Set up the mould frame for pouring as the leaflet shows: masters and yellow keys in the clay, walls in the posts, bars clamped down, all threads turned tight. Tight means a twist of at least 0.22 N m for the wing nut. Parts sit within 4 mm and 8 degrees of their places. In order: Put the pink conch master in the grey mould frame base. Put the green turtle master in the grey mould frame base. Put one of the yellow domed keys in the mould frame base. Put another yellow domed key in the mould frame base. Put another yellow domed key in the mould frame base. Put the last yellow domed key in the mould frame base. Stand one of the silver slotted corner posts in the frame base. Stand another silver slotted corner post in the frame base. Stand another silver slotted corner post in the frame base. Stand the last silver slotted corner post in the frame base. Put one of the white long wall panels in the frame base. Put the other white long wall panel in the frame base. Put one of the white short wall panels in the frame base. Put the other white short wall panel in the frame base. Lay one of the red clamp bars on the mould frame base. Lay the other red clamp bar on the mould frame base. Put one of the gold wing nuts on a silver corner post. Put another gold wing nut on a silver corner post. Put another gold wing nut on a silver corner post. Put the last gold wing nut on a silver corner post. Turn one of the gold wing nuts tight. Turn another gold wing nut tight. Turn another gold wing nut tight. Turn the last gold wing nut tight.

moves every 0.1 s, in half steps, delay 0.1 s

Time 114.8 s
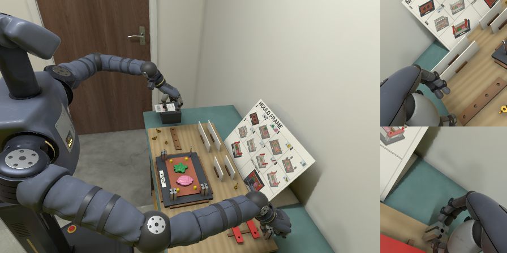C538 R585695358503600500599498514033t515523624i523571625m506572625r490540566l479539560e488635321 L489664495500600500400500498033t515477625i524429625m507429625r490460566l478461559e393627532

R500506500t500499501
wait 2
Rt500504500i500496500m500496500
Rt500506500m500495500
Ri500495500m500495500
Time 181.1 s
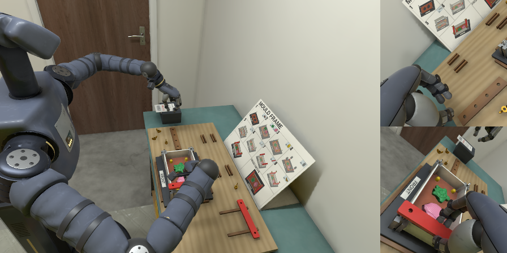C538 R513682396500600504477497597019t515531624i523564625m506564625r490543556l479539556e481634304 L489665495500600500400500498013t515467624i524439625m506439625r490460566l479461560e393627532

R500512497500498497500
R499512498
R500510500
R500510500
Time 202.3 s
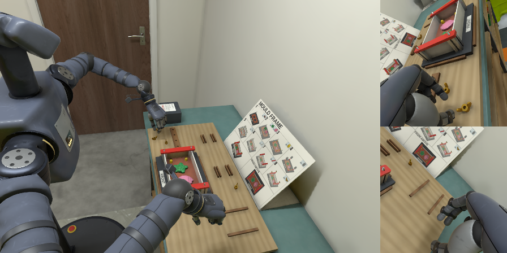C538 R524664349501600500590500543033t515523624i524571625m506571626r490540566l479539559e455617272 L471693486507599492432511573008t515470624i515437625m506456575r490460566l478461560e381629532

L502538499
L500534500
L500526500
L498516501
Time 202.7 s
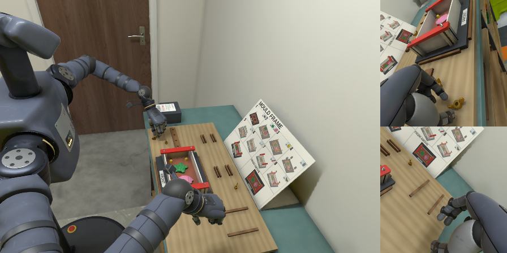C538 R524664349501600500590500543033t515523624i524571625m506571626r490540566l479539559e455617272 L471701485507599492432511573008t515470624i515437625m506456575r490460566l478461560e382632531

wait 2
L500502500
Lt500496500i501504500
hold
Lt500495500i501505500
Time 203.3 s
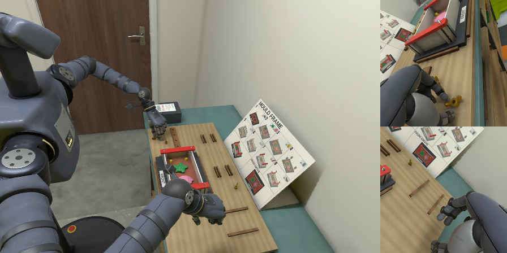C538 R524664349501600500590500543033t515523624i524571625m506571626r490540566l479539559e455617272 L471702486507599492432511573006t515468624i516439625m506456574r490460566l478461560e382632531

Lt500496500i500505500
Lt500496500i500505500
Lt500496500i500505500
Lt500496500i501505500
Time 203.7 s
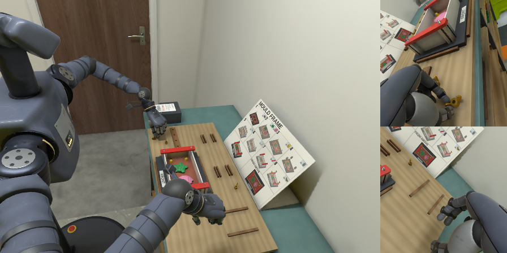C538 R524664349501600500590500543033t515523624i524571625m506571626r490540566l479539559e455617272 L471702486507599492432511573000t515463624i516445626m506457574r490460566l478461560e382632531

Lt500496500
Lt500497499i501504498
Lt501492497i502509496m500500498r500500498l501500498
Lt501487495i502514494m500500497r500500497
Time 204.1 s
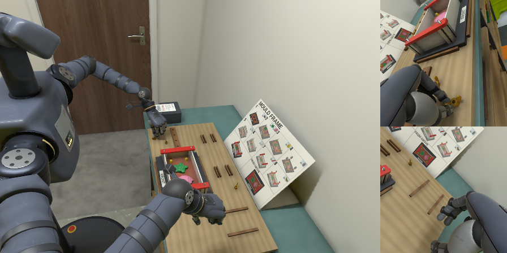C538 R524664349501600500590500543033t515523624i524571625m506571626r490540566l479539559e455617272 L471702485507599492432511573000t515462625i517447626m506457574r490460566l478461560e382632531

Lt502486495m500500497l501500497
Lm500500497r500500497
Lm500500497r500500497l501500497
Lm500500497r500500497
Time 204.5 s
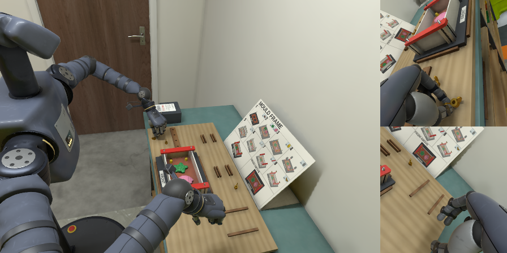C538 R524664349501600500590500543033t515523624i524571625m506571626r490540566l479539559e455617272 L471702486507599492432511573000t515461624i516448625m506456570r490460562l479461556e382632531

Lm500500497r500500497l500500498
Lm500500497r500500497l500500498
Ll501501502
Ll501500502
Lm500500499l501500502
Ll501501502
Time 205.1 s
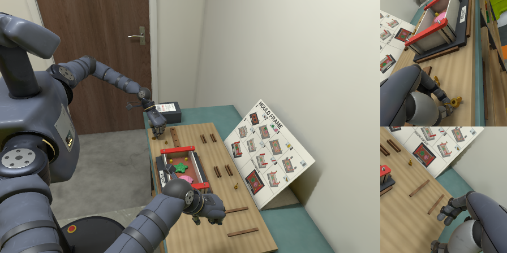C538 R524664349501600500590500543033t515523624i524571625m506571626r490540566l479539559e455617272 L471702486507599492432511573000t515461624i516448625m506456565r491460558l480462556e382632531

Ll501501501
Ll501501501
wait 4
L500486500
L500468497
L504456492500502500500
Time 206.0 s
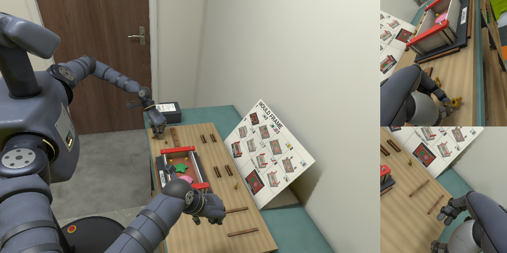C538 R524664349501600500590500543033t515523624i524571625m506571626r490540566l479539559e455617272 L471698485507599492432511573000t515461624i516448625m506456565r491460558l480462556e382630532

L506450485
L513446470500504500500
L519448456500506500500
L528456434500508500500e548510497
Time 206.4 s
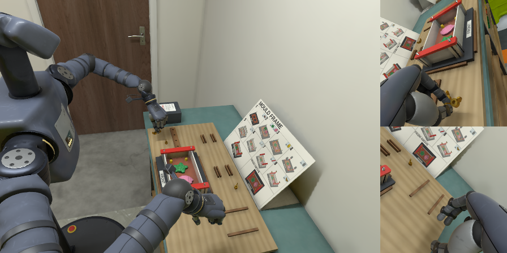C538 R524664349501600500590500543033t515523624i524571625m506571626r490540566l479539559e455617272 L474687479507599492434511575000t515461624i517448625m506456565r491460558l480462556e384630532

L536464418500508500500
L538470408500510500500
L539474405500510500500
L537478409500510500500
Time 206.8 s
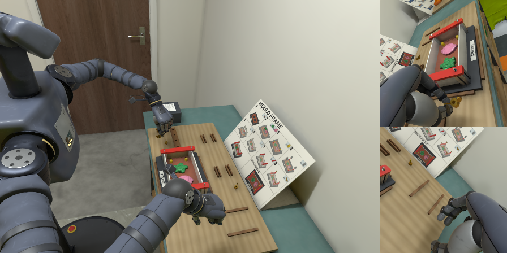C538 R524664349501600500590500543033t515523624i524571625m506571626r490540566l479539559e455617272 L482679460506599492440510579000t515461624i517448625m506456565r491460558l480462556e400635529

L532484420500510500500
L524496442499506498500
L515508464499504498500
L505508484
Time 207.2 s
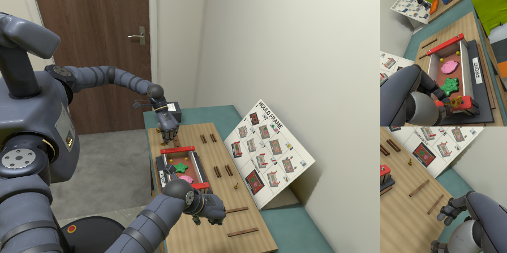C538 R524664349501600500590500543033t515523624i524571625m506571626r490540566l479539559e455617272 L487678447506599491444511582000t515461624i517448625m506456565r491460558l480462556e412640523

hold
hold
L502508499501500504500
L502512496503500510500
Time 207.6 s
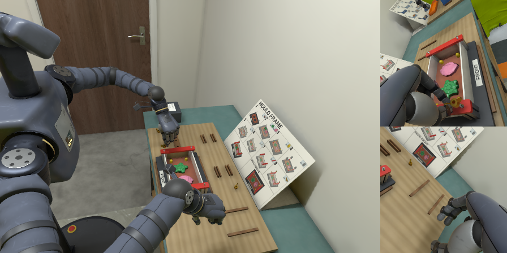C538 R524664349501600500590500543033t515523624i524571625m506571626r490540566l479539559e455617272 L487678446505599491444510583000t515461624i517448625m506456565r491460558l480462556e413640523

L502516496502500509500
L502518499
L500516500
L500508500500500500500
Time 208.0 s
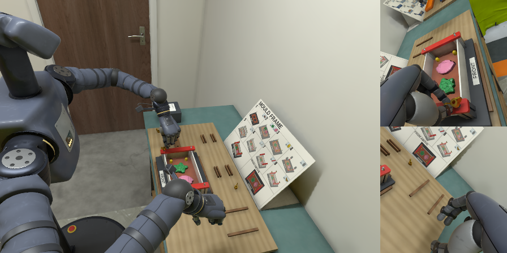C538 R524664349501600500590500543033t515523624i524571625m506571626r490540566l479539559e455617272 L487682446501600492444507583000t515461624i517448625m506456565r491460558l480462556e415642522

L501504502
hold
hold
L497502502
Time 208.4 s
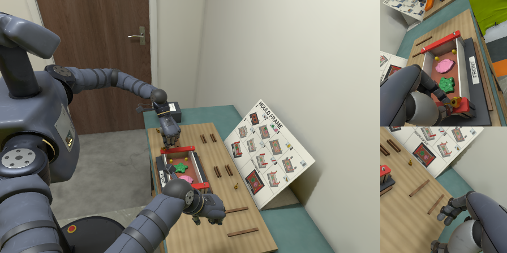C538 R524664349501600500590500543033t515523624i524571625m506571626r490540566l479539559e455617272 L488682446501600492444507583000t515461624i517448625m506456565r491460558l480462556e415642522

L496502501
L498502497
L502504496
L503504498
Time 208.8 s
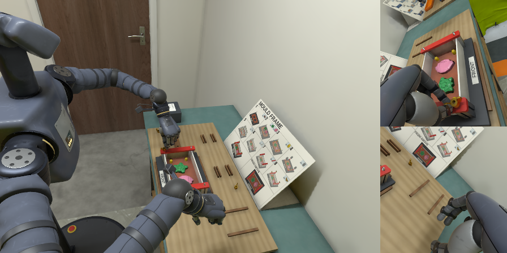C538 R524664349501600500590500543033t515523624i524571625m506571626r490540566l479539559e455617272 L487682446501600492444507583000t515460624i516448625m506456565r491460558l480462556e415642522

hold
L500502503
L500504503
L498506501
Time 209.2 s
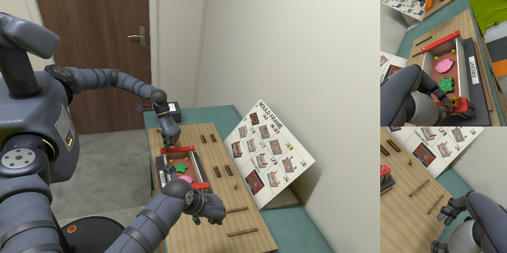C538 R524664349501600500590500543033t515523624i524571625m506571626r490540566l479539559e455617272 L487682446501600492444507583000t515460624i516448625m506456565r491460558l480462556e415642522

L499506498
hold
L500504500
Le502492503
hold
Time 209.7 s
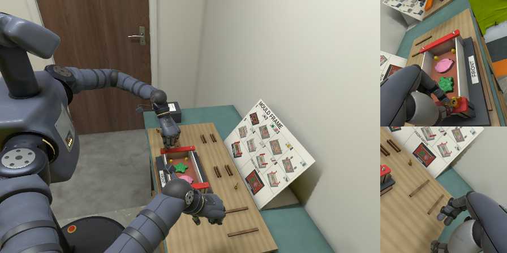C538 R524664349501600500590500543033t515523624i524571625m506571626r490540566l479539559e455618272 L487683446501600492444507583000t515461624i517448625m506456565r491460558l480462556e415642522

hold
Lt502490497i502510497l500501501
Lt501497499i501503499l500500501
Lt500501500i500499500l500499500
Lt500502500i499498500l500499500
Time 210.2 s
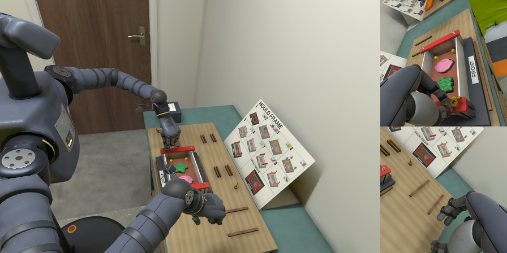C538 R524664349501600500590500543033t515523624i524571625m506571626r490540566l479539559e455618272 L487683446501600492444507583000t515462624i517447626m506456565r491460558l479462557e415641522

Lt500503500i499497500
Lt500504500i499496500l501500500
Lt500508500i499491500m500501503r500500502l500500501
Lt500506500m500502504r500499505
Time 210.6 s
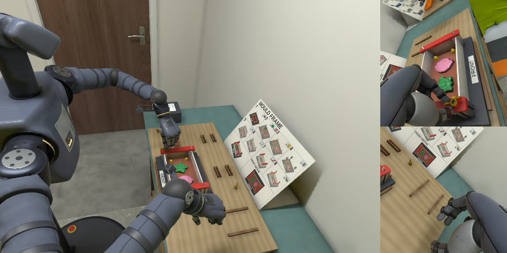C538 R524664349501600500590500543033t515523624i524571625m506571626r490540566l479539559e455618272 L487683446501600492444507583002t515466624i516442626m506457566r490460559l479462557e415641522

Lm500500507l500499503
Lr500501503l500499501
L500500500m500499504r499500502l500499501
L500488500r499500502l500500501
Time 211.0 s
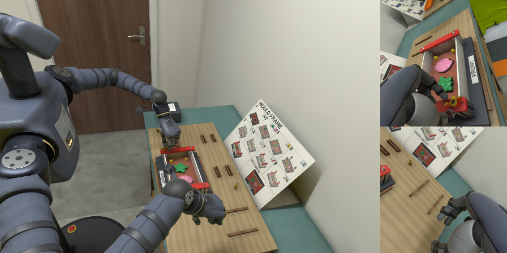C538 R524664349501600500590500543033t515523624i524571625m506571626r490540566l479539559e455618272 L487683446501600492444507583009t515470624i515436626m506457573r490460563l479461559e415641522

L498474501r500500502
L499466506500494500500r500500502
L498468514500486500500
L496482531500470500500
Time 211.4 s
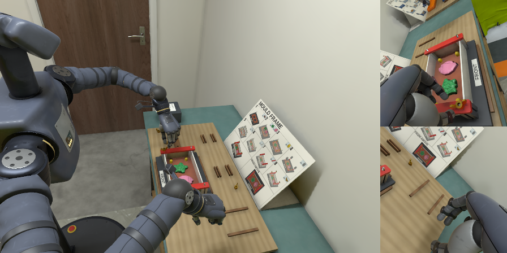C538 R524664349501600500590500543033t515523624i524571625m506571626r490540566l479539559e455618272 L487676447501600492440507580009t515470624i515436626m506457574r490460566l478461560e414639523

L494496545500454497500
L493504553500446497500
L492504556500442497500
L492504556500442497500
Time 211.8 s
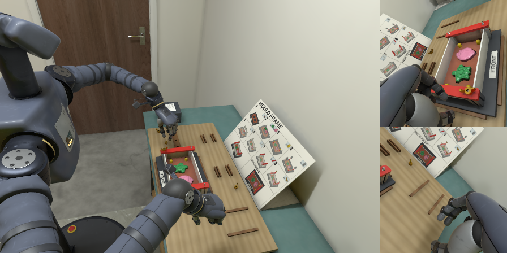C538 R524664349501600500590500543033t515523624i524571625m506571626r490540566l479539559e455618272 L486676458506600494415508552009t515470624i515436626m506457574r490460566l478461560e404636528

L492504556500442497500
L492506556502440499500
L492508556502440499500
L495518556503442498500
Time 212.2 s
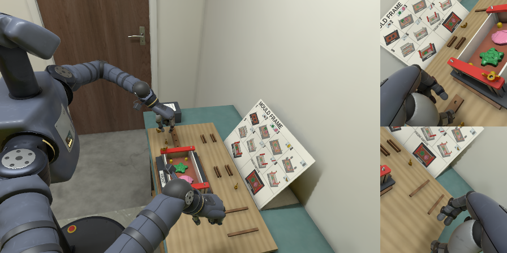C538 R524664349501600500590500543033t515523624i524571625m506571626r490540566l479539559e455618272 L485677471509600497401510510009t515470624i515436626m506457574r490460566l478461560e396635529

L494532552504446499500
L496552538503458500500
L498566524500472500500e500520493
L498562511e499514496
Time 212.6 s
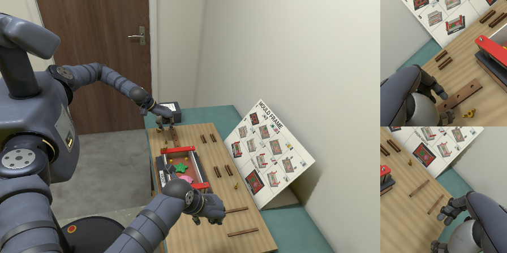C538 R524664349501600500590500543033t515523624i524571625m506571626r490540566l479539559e455618272 L484686480510599502403510479009t515470624i515436626m506457574r490460566l478461560e395639528

R500502500 L500544503502496499500
L498524501
L499508498
hold
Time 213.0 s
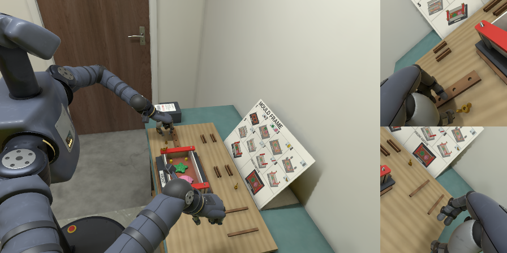C538 R524664349501600500590500543033t515523624i524571625m506571626r490540566l479539559e455618272 L484692480511599503403511477009t515470624i515436626m506457574r490460566l478461560e395641528

hold
L500514500
L500528500
L498536501
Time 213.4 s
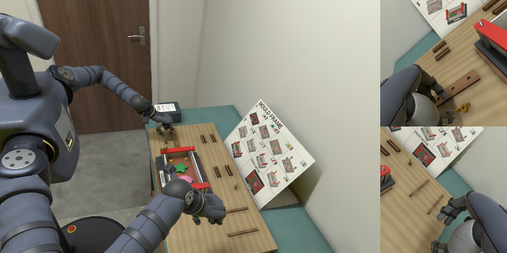C538 R524664349501600500590500543033t515523624i524571625m506571626r490540566l479539559e455618272 L484694480511599503403511477009t515470624i515436626m506457574r490460566l478461560e394642527

L498538501
L500534500
L500526500
L500516500
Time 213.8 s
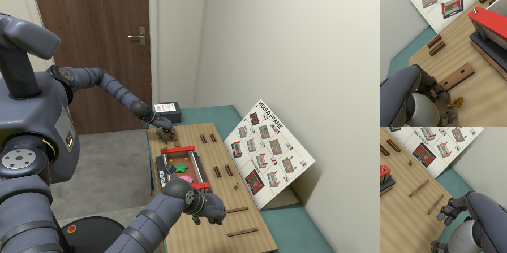C538 R524664349501600500590500543033t515523624i524571625m506571626r490540566l479539559e455618272 L484701480511599503403511477009t515470624i515436626m506457574r490460566l478461560e394645526

hold
hold
Lt500496500i500505500
Lt500495500i500506500
Li501507500
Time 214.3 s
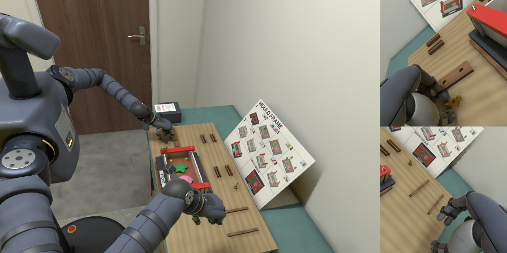C538 R524664349501600500590500543033t515523624i524571625m506571626r490540566l479539559e455618272 L484702480511599502403511477006t515469624i515439626m506457574r490460566l478461560e394645526

Lt500496500i501507500
Lt500496500i501507500
Lt500496500i501506499
Lt500496500
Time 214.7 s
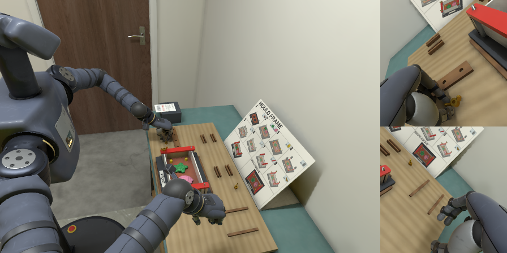C538 R524664349501600500590500543033t515523624i524571625m506571626r490540566l479539559e455618272 L484702480511599503403511477000t515463624i516446626m506457574r490460566l478461560e394645526

Lt500499499i500503499
Lt501493497i501506498m500500499r500500499l501499499
Lt502487495i502511496m500500497r500500497l501500497
Lt502483494i502513495
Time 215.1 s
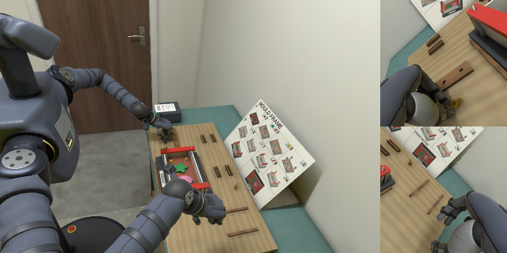C538 R524664349501600500590500543033t515523624i524571625m506571626r490540566l479539559e455618272 L484702480511599503403511477000t515464624i517450625m506457573r490460565l479461559e394645526

Lm500500497l502502499
Lr500500499
hold
Ll501501501
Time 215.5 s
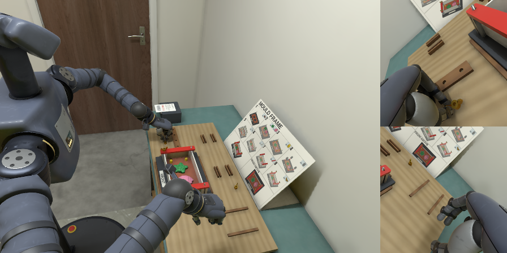C538 R524664349501600500590500543033t515523624i524571625m506571626r490540566l479539559e455618272 L484702480511599503403511477000t514464624i517451625m506457570r490460563l481464559e394645526

hold
Ll501501501
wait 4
L500486500500502500500
L502470499
L505460496500504500500
L510454493500508500500
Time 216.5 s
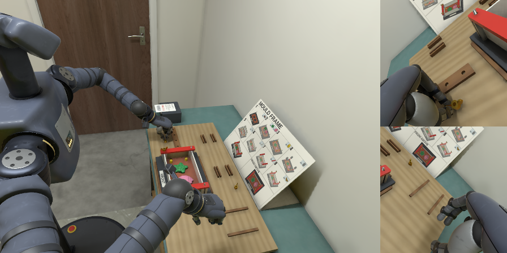C538 R524664349501600500590500543033t515523624i524571625m506571626r490540566l479539559e455618272 L484697480511599502403511478000t514464624i517451625m506457570r490460563l481464559e394643527

L519450486498516501500
L530450477498526501500
L546458468500540500500
L557464459500550500500
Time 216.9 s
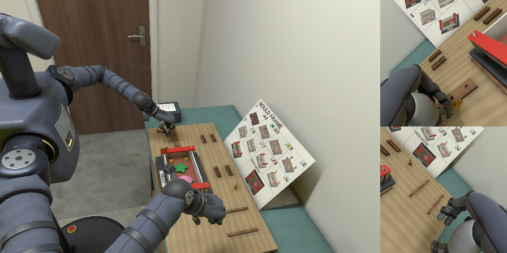C538 R524664349501600500590500543033t515523624i524571625m506571626r490540566l479539559e455618272 L489686476510599500401510494000t514464624i517451625m506457570r490460563l481464559e400640527

L564472452500556500500e560484490
L567476449500558500500
L567478449499560498500
L565480451499558498500
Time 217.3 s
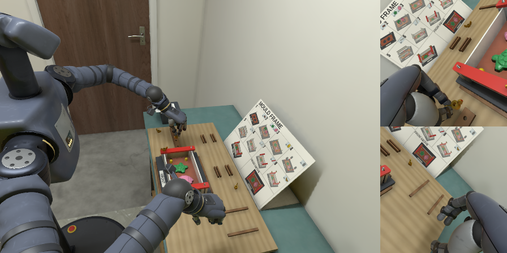C538 R524664349501600500590500543033t515523624i524571625m506571626r490540566l479539559e455618272 L503680465509600497407510535000t514464624i517451625m506457570r490460563l481464559e414638524

L562486456499554498500
L553492460500548500500
L535502471500534500500
L523508480499520498500
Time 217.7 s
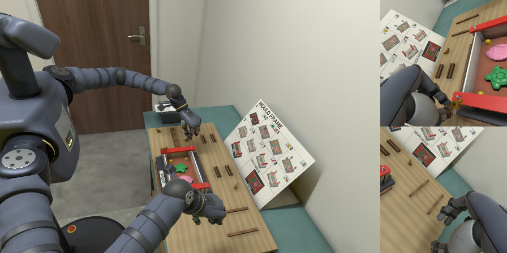C538 R524664349501600500590500543033t515523624i524571625m506571626r490540566l479539559e455618272 L515677456507599493426510567000t514464624i517451625m506457570r490460563l481464559e428638516

L510510493499510498500
hold
hold
hold
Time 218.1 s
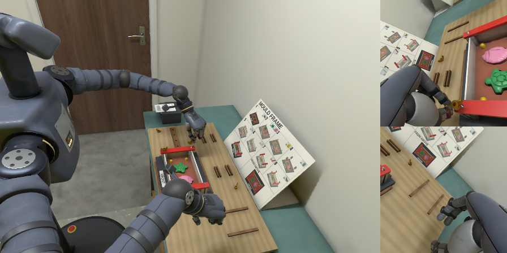C538 R524664349501600500590500543033t515523624i524571625m506571626r490540566l479539559e455618272 L517678454507599492431511571000t514464624i517451625m506457570r490460563l481464559e429639515

L503504498502496503500
L506508495506492508500
L506514495505494506500
L504518499504498505500
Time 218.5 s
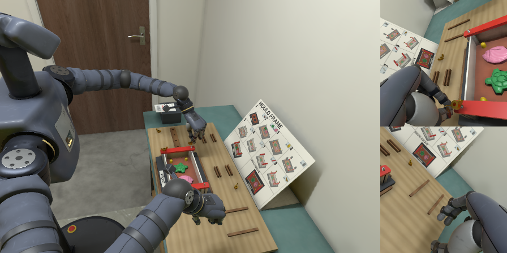C538 R524664349501600500590500543033t515523624i524571625m506571626r490540566l479539559e455618272 L518679454504600495428507569000t514464624i517451625m506457570r490460563l481464559e431638513

L500516500
L500508500
L501506502
L502504503
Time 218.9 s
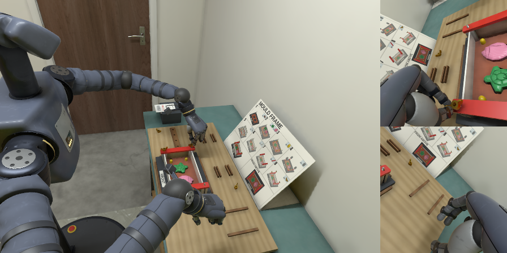C538 R524664349501600500590500543033t515523624i524571625m506571626r490540566l479539559e455618272 L518681454503600496428505569000t514464624i517451625m506457570r490460563l481464559e432639512

L500502503
L497502502
L497502500
L498502497
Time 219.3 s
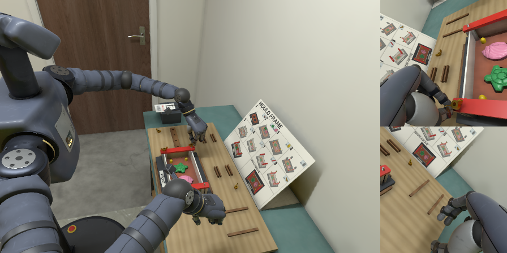C538 R524664349501600500590500543033t515523624i524571625m506571626r490540566l479539559e455618272 L518682454503600496428505569000t514464624i517451625m506457570r490460563l481464559e432639513

L501504494
L503504498
L503504500
L500504503
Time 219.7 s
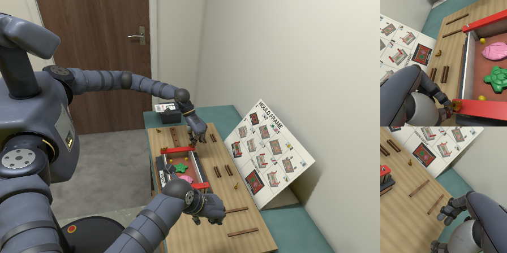C538 R524664349501600500590500543033t515523624i524571625m506571626r490540566l479539559e455618272 L518682453503600496428505569000t514463624i517451625m506457570r490460563l481464559e432639512

hold
L498506501
hold
L500508500
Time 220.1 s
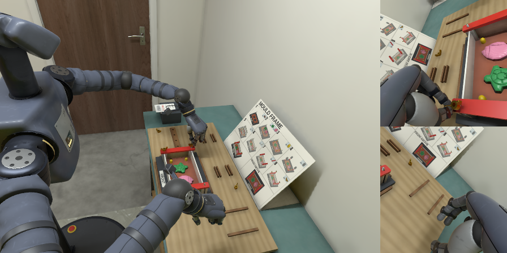C538 R524664349501600500590500543033t515523624i524571625m506571626r490540566l479539559e455618272 L518682454503600496428505569000t514463624i517451625m506457570r490460563l481464559e432639512

hold
hold
hold
L497496500
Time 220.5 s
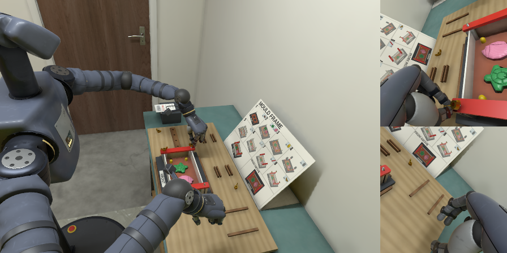C538 R524664349501600500590500543033t515523624i524571625m506571626r490540566l479539559e455618272 L519682454503600496428505569000t514463624i517451625m506457570r490460563l481464559e432640512

L498486501
L501482502
L502482499
L502490499
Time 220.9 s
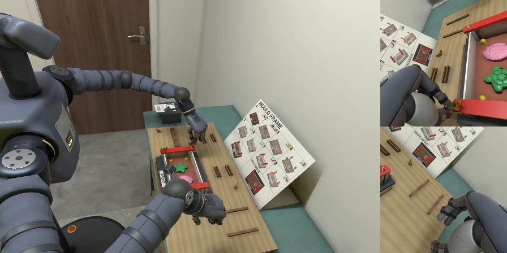C538 R524664349501600500590500543033t515523624i524571625m506571626r490540566l479539559e455618272 L518679454503600496428505569000t514463624i517451625m506457570r490460563l481464559e432638513

hold
L500500500
hold
hold
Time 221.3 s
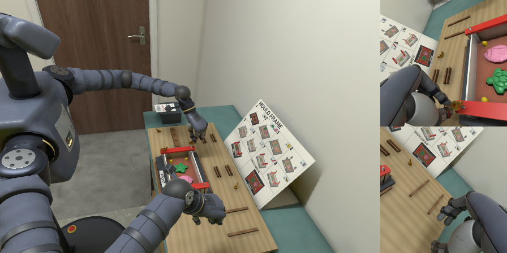C538 R524664349501600500590500543033t515523624i524571625m506571626r490540566l479539559e455618272 L519678454503600496428505569000t514463624i517451625m506457570r490460563l481464559e432638513

L499504498500496500500
L499506498500490497500
L498508497500488497500
L499510498499488498500
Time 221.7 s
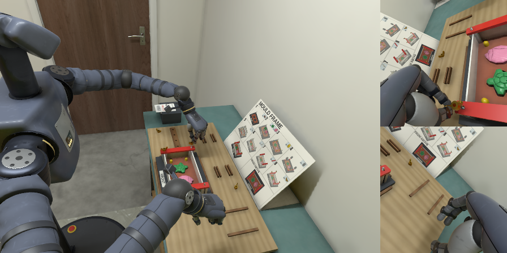C538 R524664349501600500590500543033t515523624i524571625m506571626r490540566l479539559e455618272 L518679453504600496425506566000t514463624i517451625m506457570r490460563l481464559e431638513

L499514498499492498500
L500516500
L502512499
L502508499
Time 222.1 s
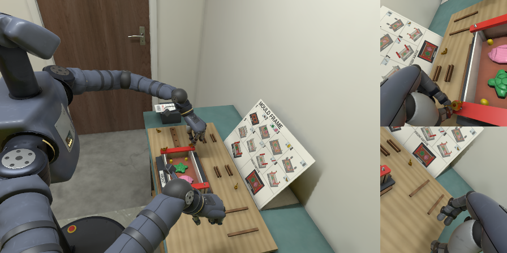C538 R524664349501600500590500543033t515523624i524571625m506571626r490540566l479539559e455618272 L518681453505600496422507562000t514463624i517451625m506457570r490460563l481464559e431640513

L500506500
L501504502
L500504503
L497502502
